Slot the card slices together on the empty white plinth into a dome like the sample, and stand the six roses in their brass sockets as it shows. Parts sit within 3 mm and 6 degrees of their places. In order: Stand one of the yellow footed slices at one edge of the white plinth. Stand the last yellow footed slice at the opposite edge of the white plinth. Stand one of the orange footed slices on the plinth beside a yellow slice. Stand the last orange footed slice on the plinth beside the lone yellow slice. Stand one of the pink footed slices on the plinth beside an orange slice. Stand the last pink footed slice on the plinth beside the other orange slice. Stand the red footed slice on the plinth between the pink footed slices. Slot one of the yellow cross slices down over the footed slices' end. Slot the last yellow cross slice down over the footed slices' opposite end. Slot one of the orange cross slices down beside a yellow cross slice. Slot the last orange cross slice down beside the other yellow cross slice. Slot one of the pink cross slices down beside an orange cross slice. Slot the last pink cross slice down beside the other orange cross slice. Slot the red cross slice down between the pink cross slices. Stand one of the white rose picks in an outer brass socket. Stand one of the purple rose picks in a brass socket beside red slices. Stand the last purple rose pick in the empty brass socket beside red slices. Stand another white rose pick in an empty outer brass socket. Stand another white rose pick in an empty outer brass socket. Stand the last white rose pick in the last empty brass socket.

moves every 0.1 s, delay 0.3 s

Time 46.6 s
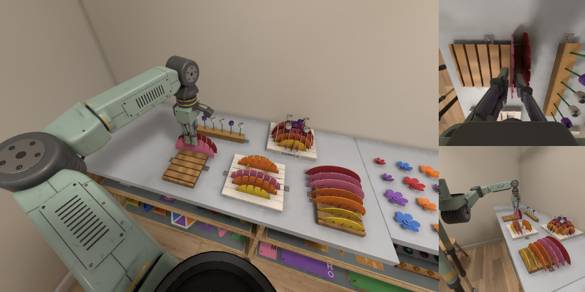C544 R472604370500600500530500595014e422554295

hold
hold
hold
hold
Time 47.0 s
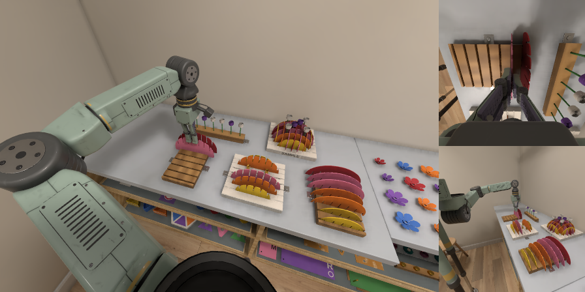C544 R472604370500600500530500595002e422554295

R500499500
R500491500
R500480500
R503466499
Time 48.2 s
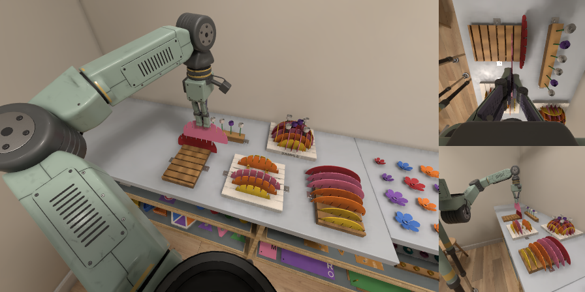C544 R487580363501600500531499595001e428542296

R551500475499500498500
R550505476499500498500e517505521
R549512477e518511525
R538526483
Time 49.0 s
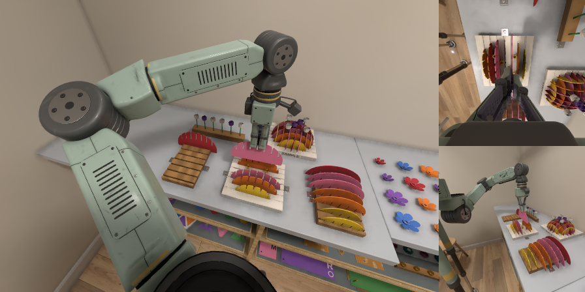C544 R527587343503600499531500595001e442540310

hold
hold
hold
R499503501
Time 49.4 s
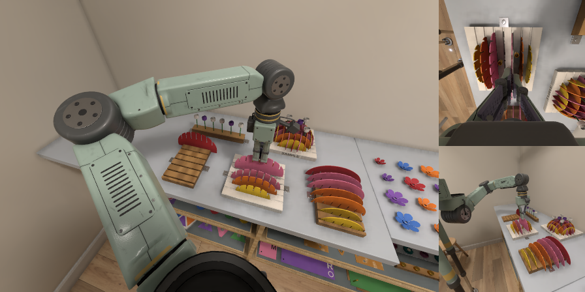C544 R529598342505600498531500595001e442546312

R499506501
R499507501
R499506501
R498504501
R498503501
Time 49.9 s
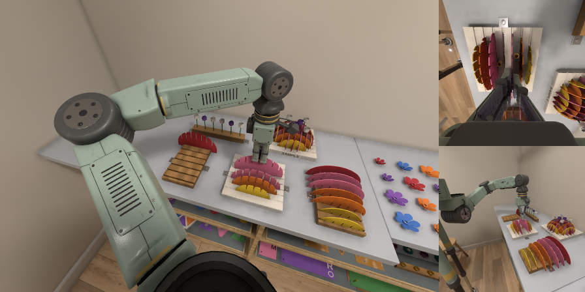C544 R529600342505600498531500595001e441546313

R499504500501500502500
R501505500501500503500
R501506500501500504500
R501506500501500503500
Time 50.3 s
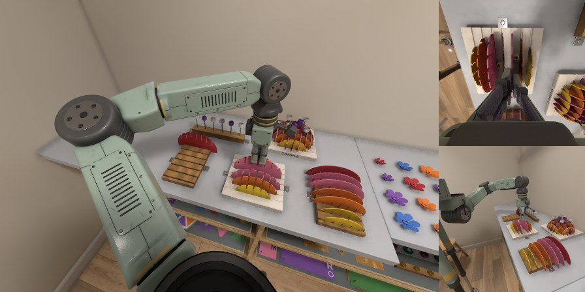C544 R529601342505600498531500595001e441547313

R501505499501500502500
R501504500
R500503500
hold
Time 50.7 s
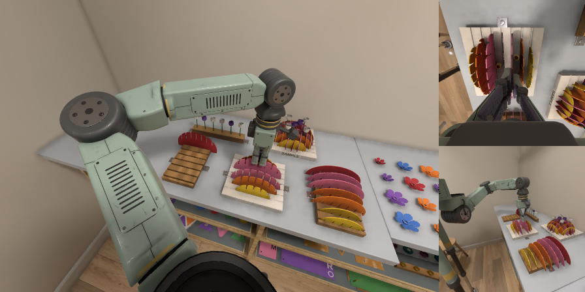C544 R529603342501600499531500595001e443546314

hold
R500500500
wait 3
R500500500500500500510
R500500500500500500503
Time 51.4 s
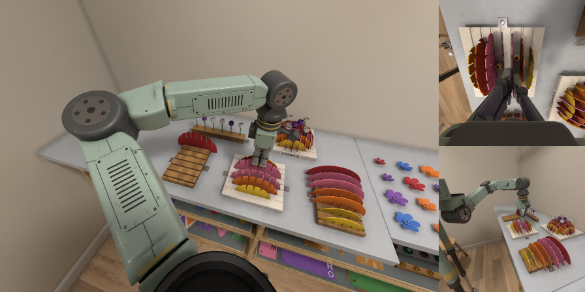C544 R530604342500600500531500595001e443546314

R500496500
R500486500
R496479503
R486478509
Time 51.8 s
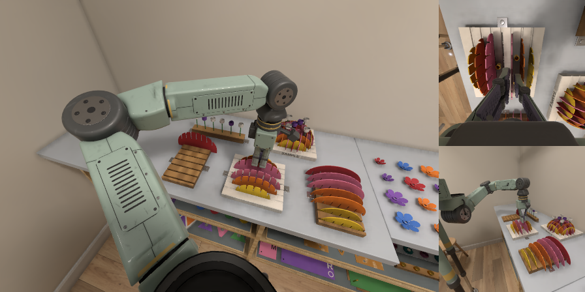C544 R530604342500600500531500595008e444546314

R473484516500500500506
R461491524
R455496527
R453499529
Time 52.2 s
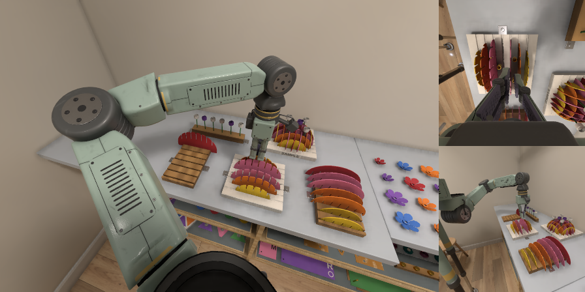C544 R526596344500600500531500595008e442543312

R452500529
R453501529
R452500530
R453500529
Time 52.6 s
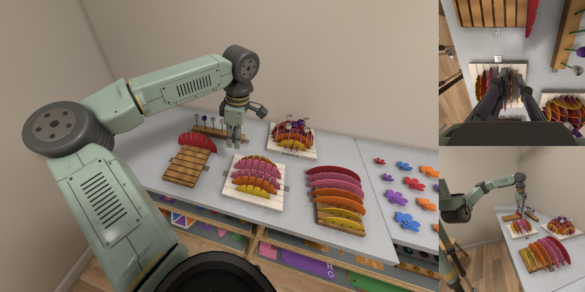C544 R507594356501600500531500595014e434546306

R454501528
R457501526
R465502522
R478505514
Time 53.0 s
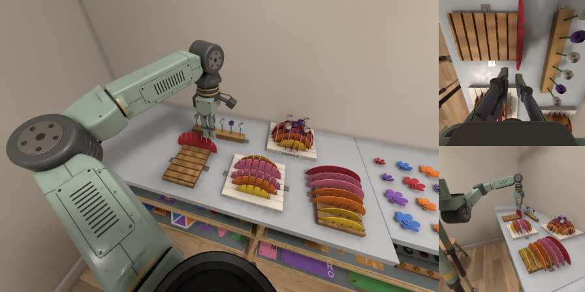C544 R487594368501600499531500595014e429550302

R491507507
R498505502
hold
hold
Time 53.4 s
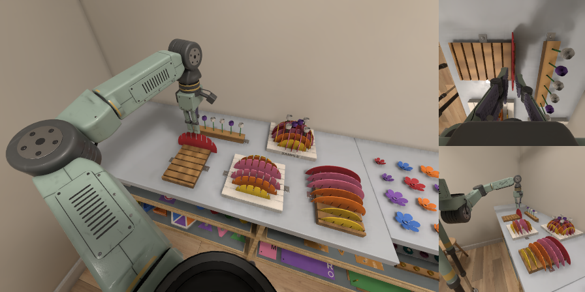C544 R474596376501600500531500595014e427552301

hold
R500507500
R500514501
R500518501
R500515500
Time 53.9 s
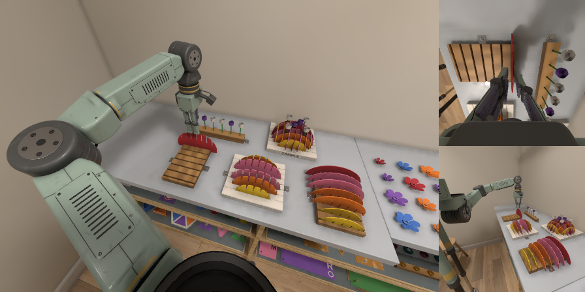C544 R474596377500600500531500595014e427553301

R500508499
hold
hold
R500500500500500500486
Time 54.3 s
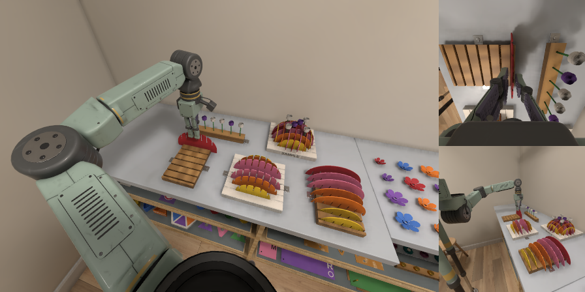C544 R474603377500600500531500595014e426556301

hold
hold
hold
R500498500
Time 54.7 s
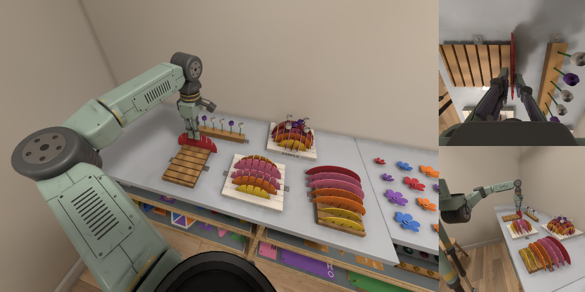C544 R474603377500600500531500595011e426556301

R500490501
R501480500
R503467499
R505459496
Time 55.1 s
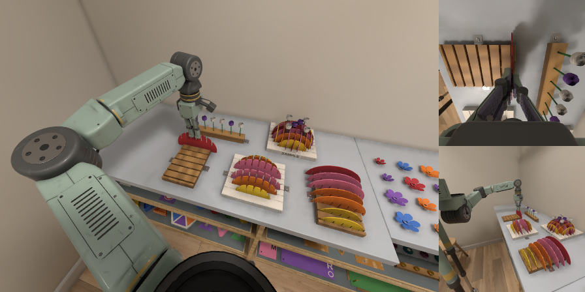C544 R474603377500600500531500595001e426556301

R514458489
R524463482
R534475475
R540487471499500499500
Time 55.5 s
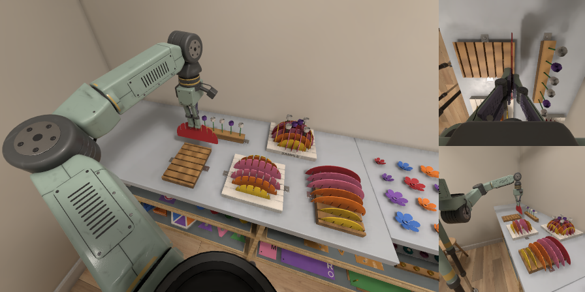C544 R475588376500600500531500595001e428550301

R542496470499500498500
R543499468499500498500
R543500468499500498500
R543500468
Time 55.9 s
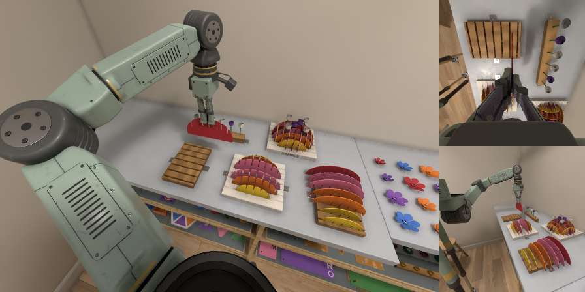C544 R488579366500600500531500595001e431543300

R543501468499500498500
R543502469
R542509470499500498500
R537517473e512506516
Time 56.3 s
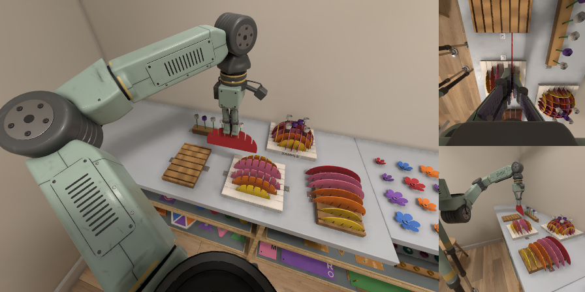C544 R508579351502600500531499595001e434540302

R527530480e507521519
R516539489
R508537495
R503527498
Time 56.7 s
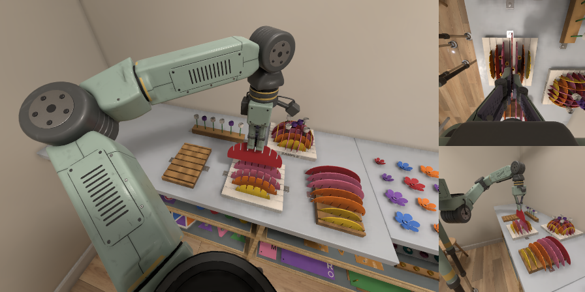C544 R525584339504600499531500595001e439538306

R500514500
hold
hold
hold
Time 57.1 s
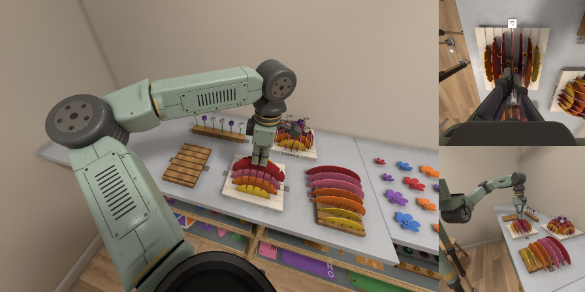C544 R528598337504600499531500595001e439546311

hold
R500503500
R500506500
R500507500
R499505500500500499500
R498504500
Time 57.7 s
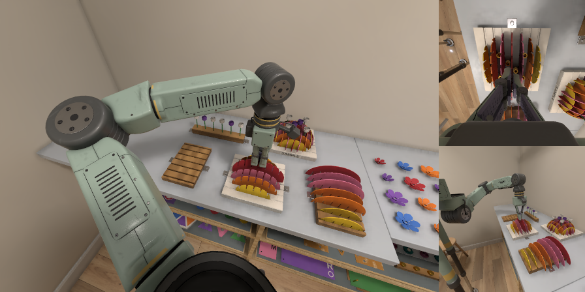C544 R528598337504600499531500595001e439547311

R498503501499500500500
R499504500500500502500
R501504499501500503500
R502505499501500503500
